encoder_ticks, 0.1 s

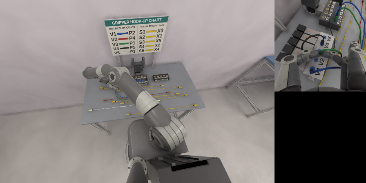R joints -27 83 32 47 144 -107 80, 675 277 926, 18 -66 -73, -95 -30 4, 6, tips 0 -17 157, 30 103 174, 0 13 160, -30 95 176. Torso joints 910. Base. Camera 7 147 1763, 51 -8 -86, -15 -99 0
1745,2992,2411,2579,3684,826,2953,6,0,-17,157,30,103,174,0,13,160,-30,95,176,910,0,0,2048

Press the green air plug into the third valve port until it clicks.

1754,2984,2410,2593,3680,833,2951,0,0,-1,148,30,108,170,0,-13,142,-30,95,176,910,0,0,2048
